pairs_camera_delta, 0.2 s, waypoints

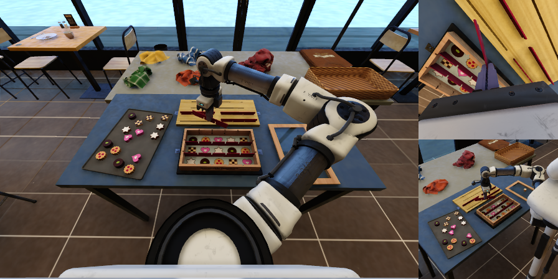R 2 -93 628, 0 62 79, 50 -68 53, 2. Base. Head 0 52. Camera 511, 0 -62 -78

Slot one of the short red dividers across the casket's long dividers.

position x=+43 y=+31 z=-24 rotation rx=+0.0 ry=+13.0 rz=+16.5 grip=-2 | base forward=+0 left=+0 turn_left=+0.0
